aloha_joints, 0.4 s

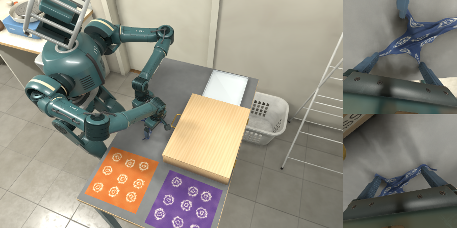R joints 98 15 -117 90 -69 67 -100, 416 -28 15, -20 5 -98, -25 -97 0, 110. L joints 88 24 -106 119 -98 77 -105, 327 48 13, -1 0 -100, -34 -94 0, 109. Torso joints 351. Base. Camera 827 -661 1091, -27 55 -79, 92 38 -5
[1.543, 0.424, -1.842, 2.069, -1.715, 1.339, -1.825, 0.99, 1.710, 0.259, -2.043, 1.568, -1.197, 1.167, -1.737, 1.00, 0.351, 0.000, 0.000, 0.000]

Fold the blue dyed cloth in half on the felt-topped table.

[1.532, 0.402, -1.853, 2.054, -1.728, 1.343, -1.793, 1.00, 1.697, 0.255, -2.049, 1.558, -1.209, 1.154, -1.750, 1.00, 0.350, 0.000, 0.000, 0.000]
